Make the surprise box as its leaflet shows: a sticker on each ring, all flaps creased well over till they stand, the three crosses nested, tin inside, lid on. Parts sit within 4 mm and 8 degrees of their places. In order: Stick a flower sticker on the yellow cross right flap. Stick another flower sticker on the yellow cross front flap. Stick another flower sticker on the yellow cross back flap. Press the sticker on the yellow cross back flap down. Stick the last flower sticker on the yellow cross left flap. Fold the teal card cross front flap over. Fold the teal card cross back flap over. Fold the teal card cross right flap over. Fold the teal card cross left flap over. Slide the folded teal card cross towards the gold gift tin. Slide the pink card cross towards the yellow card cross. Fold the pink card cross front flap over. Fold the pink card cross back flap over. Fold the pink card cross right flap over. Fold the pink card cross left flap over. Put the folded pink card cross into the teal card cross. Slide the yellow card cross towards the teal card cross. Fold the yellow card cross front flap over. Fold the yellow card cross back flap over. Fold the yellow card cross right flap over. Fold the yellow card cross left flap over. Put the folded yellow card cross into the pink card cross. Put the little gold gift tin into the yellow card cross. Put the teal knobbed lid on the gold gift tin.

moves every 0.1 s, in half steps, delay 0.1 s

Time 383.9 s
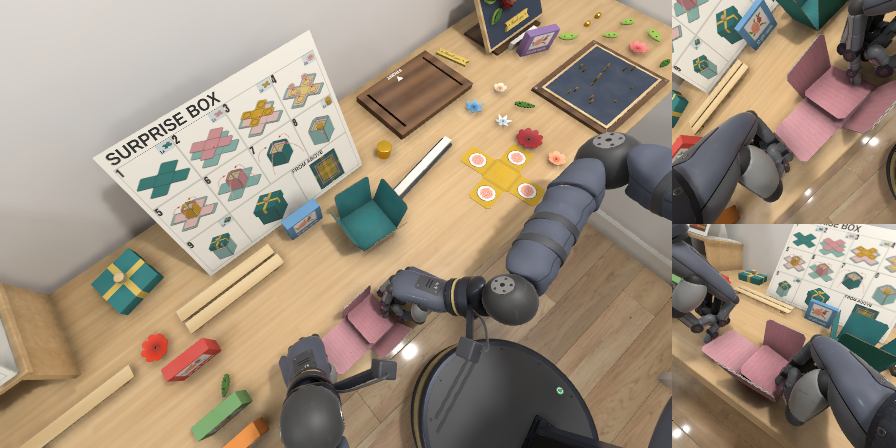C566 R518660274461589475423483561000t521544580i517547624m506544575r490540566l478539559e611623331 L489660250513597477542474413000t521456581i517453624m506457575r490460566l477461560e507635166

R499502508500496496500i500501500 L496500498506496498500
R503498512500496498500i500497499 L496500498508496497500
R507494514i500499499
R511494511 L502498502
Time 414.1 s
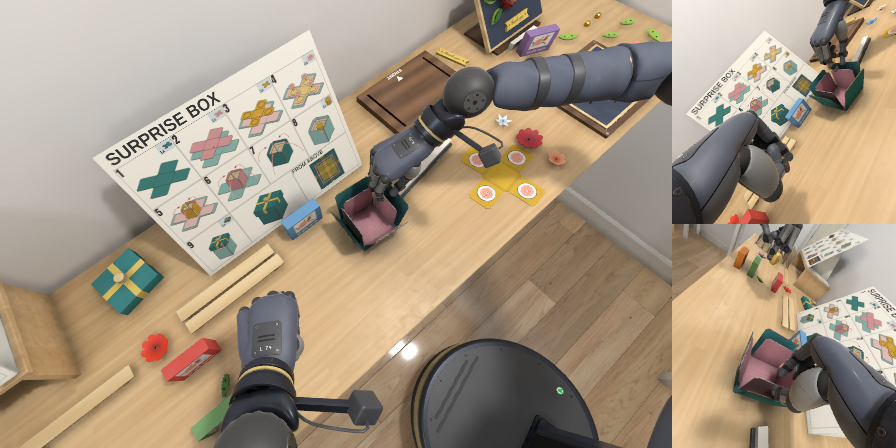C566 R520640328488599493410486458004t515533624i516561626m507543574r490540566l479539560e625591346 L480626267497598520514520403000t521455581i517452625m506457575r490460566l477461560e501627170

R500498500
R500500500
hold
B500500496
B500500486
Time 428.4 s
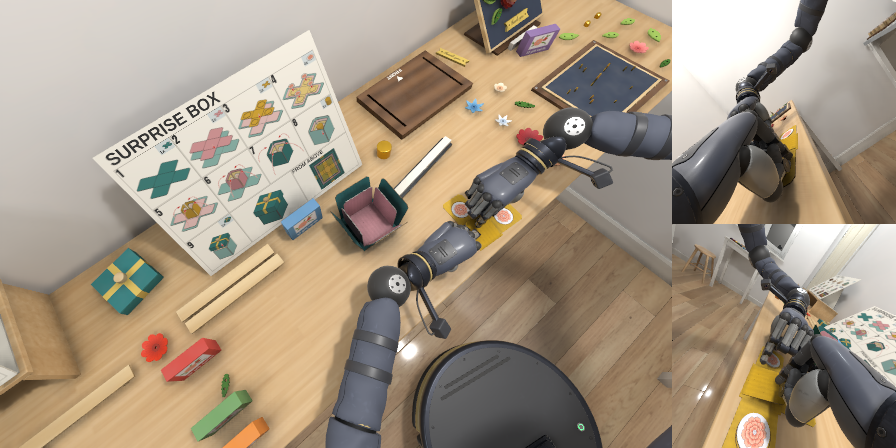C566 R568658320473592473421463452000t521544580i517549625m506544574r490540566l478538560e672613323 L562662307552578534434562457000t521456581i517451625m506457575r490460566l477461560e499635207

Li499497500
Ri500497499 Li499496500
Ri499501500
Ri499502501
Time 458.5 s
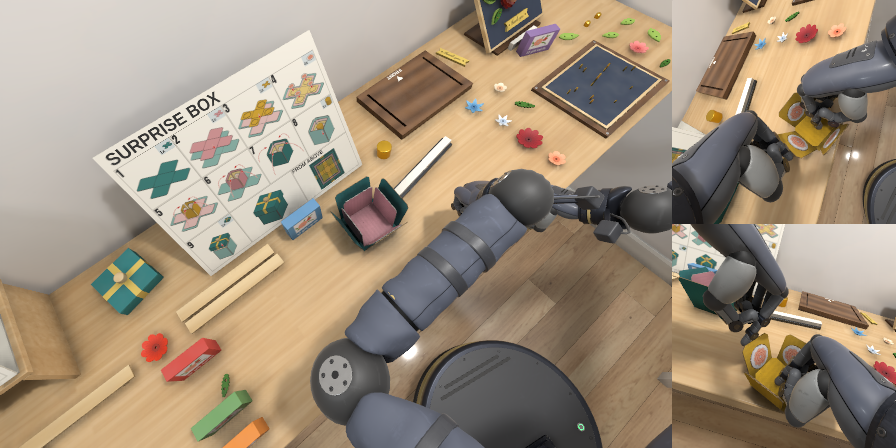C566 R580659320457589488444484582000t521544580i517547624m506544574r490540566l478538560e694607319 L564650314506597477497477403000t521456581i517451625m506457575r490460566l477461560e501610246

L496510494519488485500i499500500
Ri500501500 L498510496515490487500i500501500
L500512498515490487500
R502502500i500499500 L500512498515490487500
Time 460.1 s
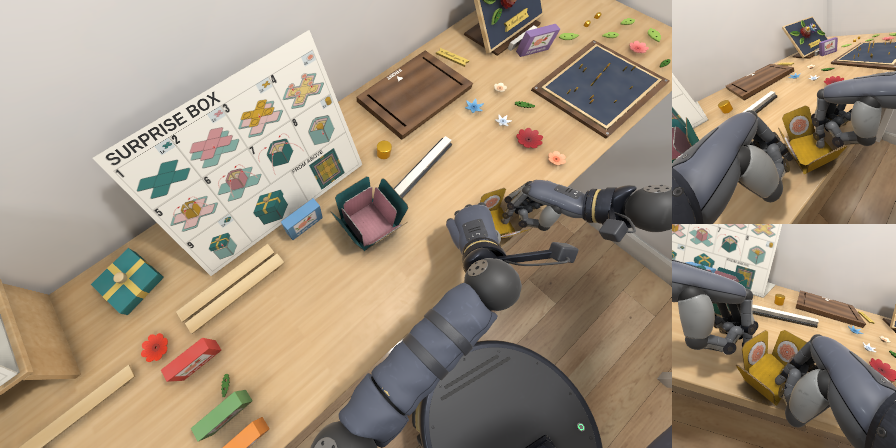C566 R583660321456589488444483581000t521544580i517548624m506544574r490540566l478538560e697607317 L568656315538589523522516404000t521455581i517452624m506457575r490460566l477461560e499630222

R500510498i500498500 L513518507
Ri499501501 L512514505
Ri500499500
Ri500497499
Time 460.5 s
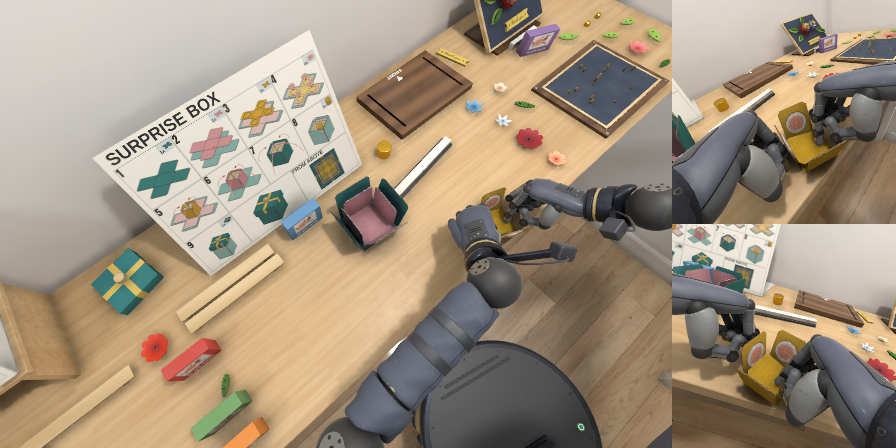C566 R584660322456589489445483582000t521544580i518545623m506544574r490540566l478538560e697606317 L569659316538589524523516404000t521456581i518455624m506457575r490460566l477461560e501631223

Ri501496498 Li499497501
Li499496501
hold
Ri500498499 Li499497501
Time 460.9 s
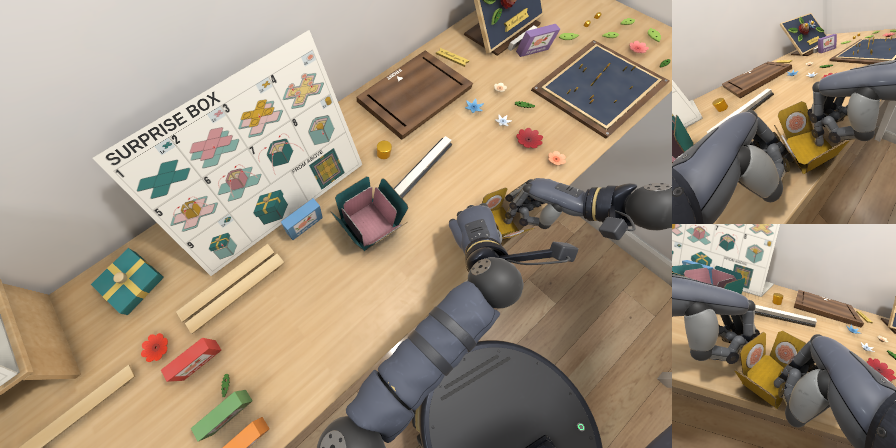C566 R584660322456589489445483582000t521544580i518543622m506544574r490540566l478538560e697606317 L570659316538589523522516404000t521455581i518455623m506457575r490460566l477461560e501632223

Ri500498499 Li499496502
Ri500497499 L506502502
hold
Li499494502
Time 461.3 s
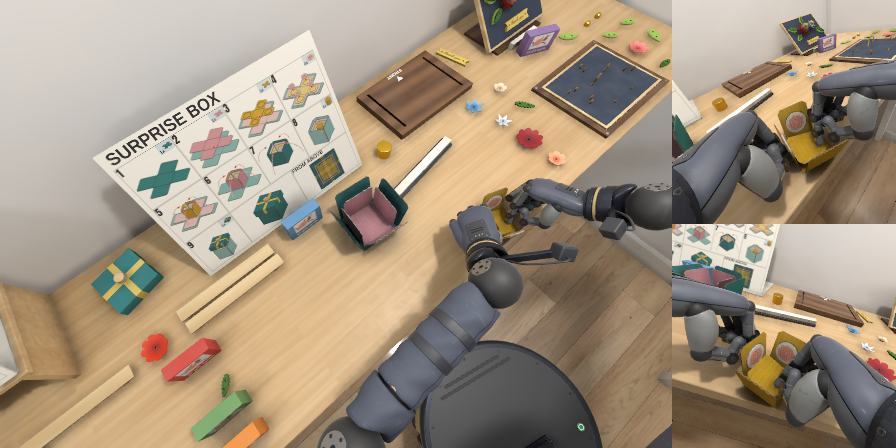C566 R584660322456589489445483582000t521544580i518542622m506544574r490540566l478538560e697606317 L570659316538589523522516404000t521456581i518454624m506457575r490460566l477461560e501632223

Li499493502
hold
Li499493502
hold
Ri500499499
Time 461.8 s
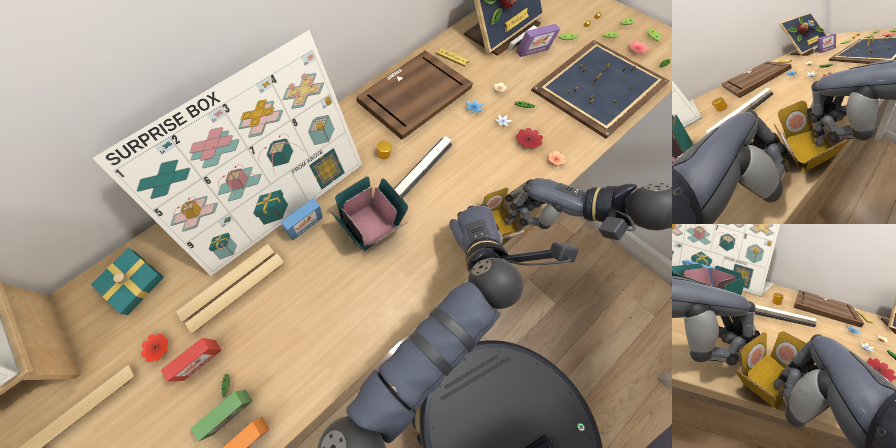C566 R584660322457589489445483582000t521544580i518541622m506544574r490540566l478538560e697606317 L570660316538589523522516404000t521456581i517453624m506457575r490460566l477461560e501632223

hold
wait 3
Li499494502
Ri500499500
Ri500498500
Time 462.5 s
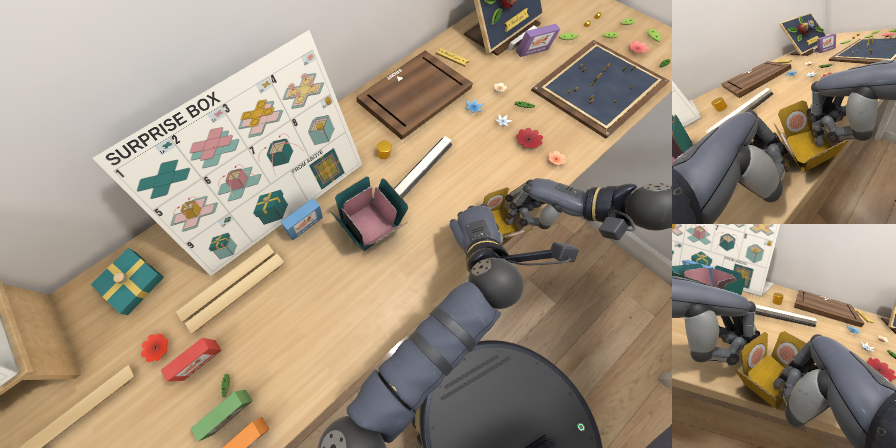C566 R584660322457589489445483582000t521544580i519541621m506544574r490540566l478538560e697606317 L570660316538589523522516404000t521456581i517452625m506457575r490460566l477461560e501632223

Ri500498499
hold
Li499496501
Ri499504502 Li499496501
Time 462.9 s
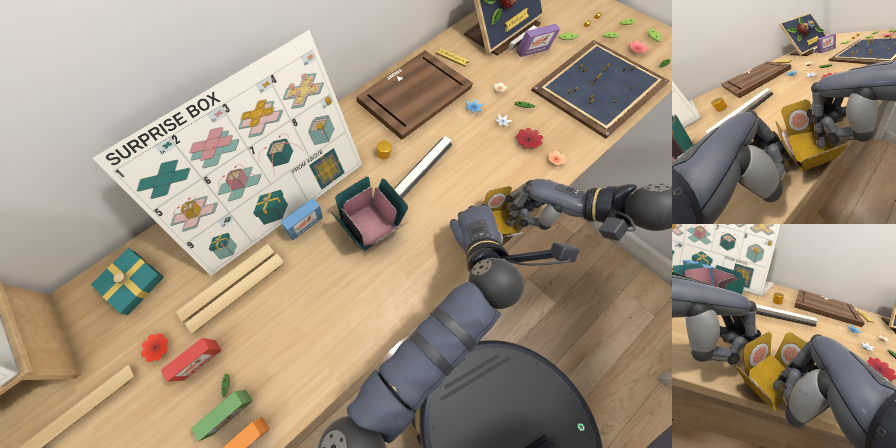C566 R584661322457589488444484582000t520543580i519537620m506544574r490540566l478538560e697607317 L571660316538589523522516404000t521456581i517448626m506457575r490460566l477461560e501632223

Li499497501
Ri499505502 Li499496501
Ri499505502 Li500498500
L500494502i500499500
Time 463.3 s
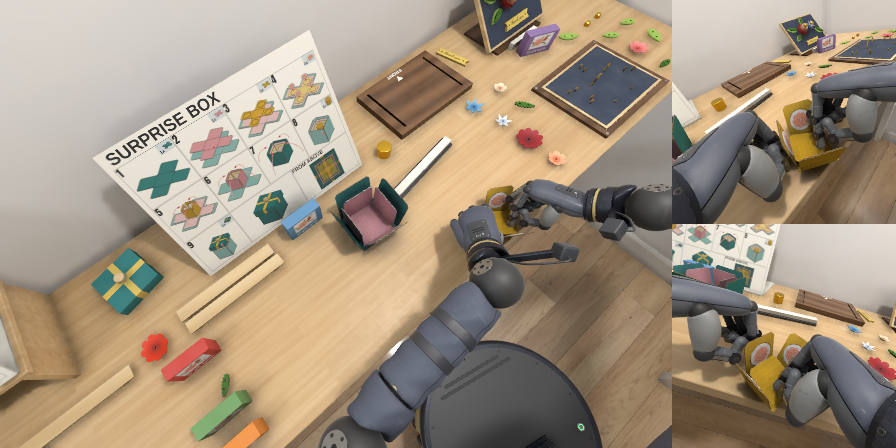C566 R584661322457589488444484582000t521544580i519538620m506544574r490540566l478538560e697607317 L571660316538589523522516404000t521456581i516447626m506457575r490460566l477461560e501632223

Ri499505503 L498486500i500501500
L492476497i500503500
L483472493
R502504500 L473472490496502504500
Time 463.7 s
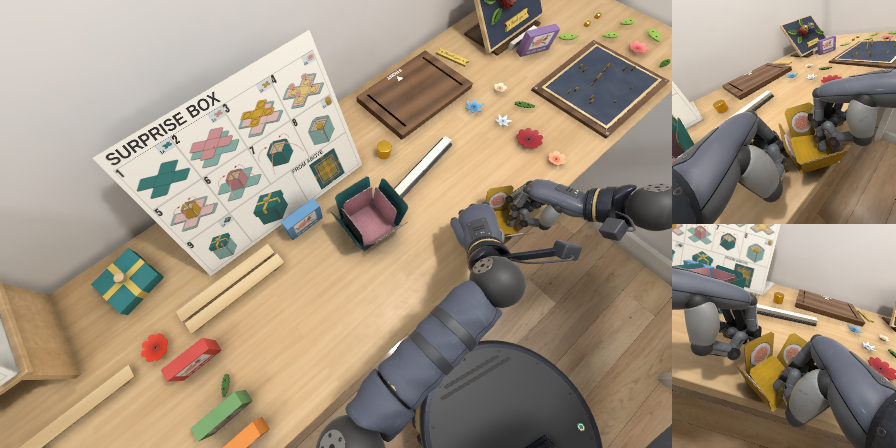C566 R584661322457589488444484582000t521544580i519538620m506544574r490540566l478538560e697607317 L570657315538589523522516404000t521456581i516447626m506457575r490460566l477461560e500631223

R510498503i499506502 L465474489489506513500i500502500e471454510
R519484509i499506502 L459470489486508521500i501503499
R527462512e528458498 L451464488490508525500
R525458510i499504502e526464496 L461468489493506519500
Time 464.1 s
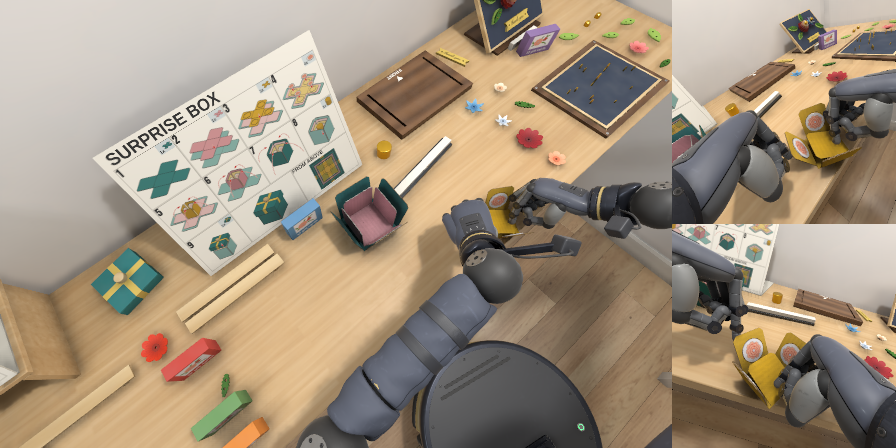C566 R587658323457589488444484582000t521544580i518544622m506544574r490540566l478538560e701602317 L561650312529595515517511402000t521456581i517453624m506457575r490460566l477461560e493619225

Ri499504502e514484497 L481484493497502510500
R500496500
L500502502500500500500
L500502502
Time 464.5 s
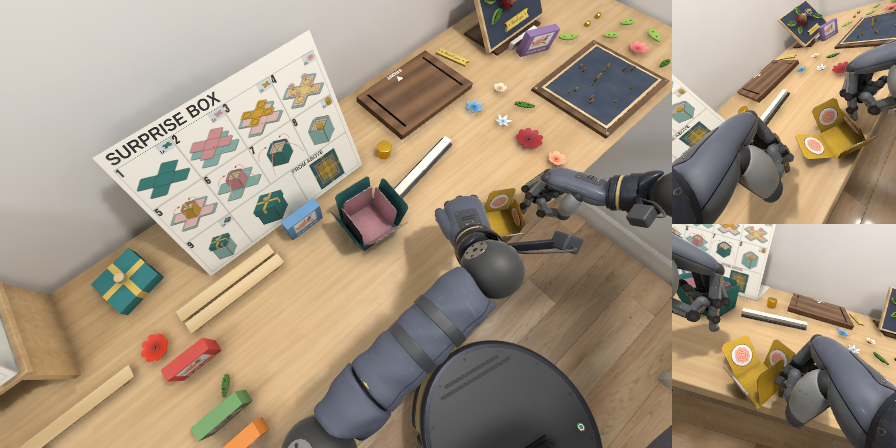C566 R589654324457589488444484582000t521544580i517548624m506544574r490540566l478538560e703600316 L557646311522597513514510402000t521456581i518454624m506457575r490460566l477461560e492617225

hold
hold
hold
R502498498 L502498498
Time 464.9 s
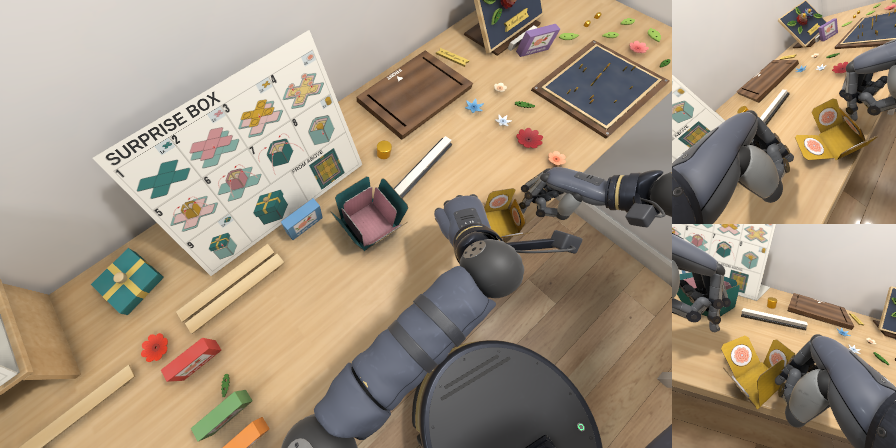C566 R589654324457589488444484582000t521544580i517548624m506544574r490540566l478538560e703600316 L557647311523597513514510402000t521456581i518454624m506457575r490460566l477461560e492617225

hold
hold
hold
R507506491500512500500 L500510506492512505500
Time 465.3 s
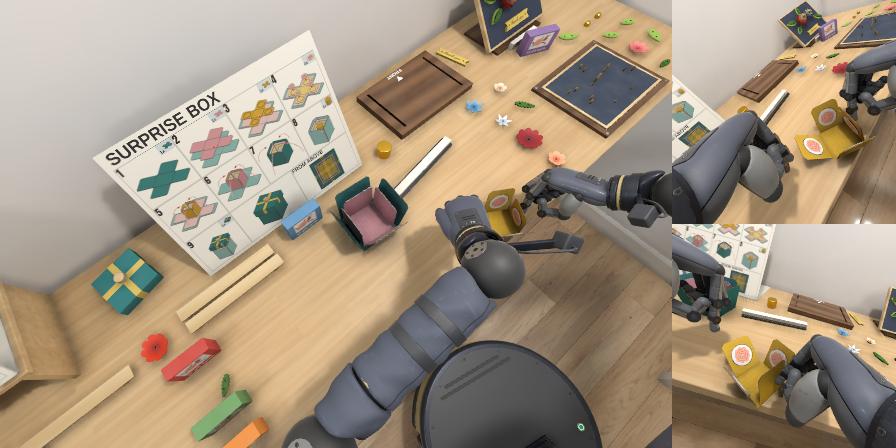C566 R589653324457589488444484582000t521544580i517548624m506544574r490540566l478538560e703600316 L557646311523597513514510402000t521456581i518454624m506457575r490460566l477461560e492617225

R515510483500526500500 L501520512485524509500
R515510481500532500500 L503520514481528509500
R513512483500530500500 L503520514481526509500
R503520488500520500500 L501520514481526509500
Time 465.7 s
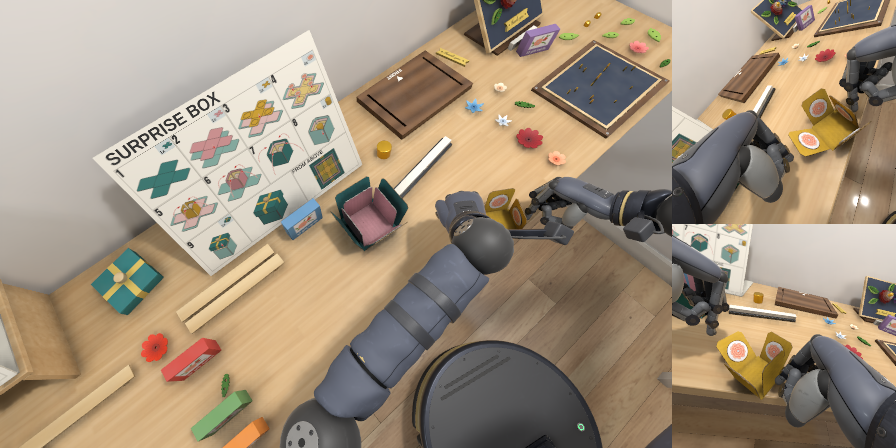C566 R592655321455589496461484591000t521544580i517548624m506544574r490540566l478538560e703604315 L557650313518598498497499400000t521456581i518454624m506457575r490460566l477461560e492614230

R495528492500510500500 L503520512483526509500
R494520496 L509514509488516505500
R496506498 L514506505494504502500
R498500498 L516496503490506507500
